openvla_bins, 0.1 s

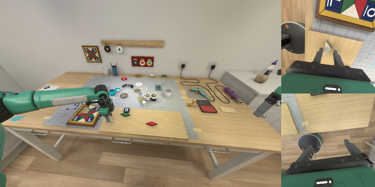R 536 83 379, 0 79 61, 100 2 -3, 110. L -211 161 635, 0 79 61, 6 -61 79, 37. Base. Camera 559, 0 -79 -61

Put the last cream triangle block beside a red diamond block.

128 128 128 128 128 128 255 127 127 128 128 128 128 85 128 128 128
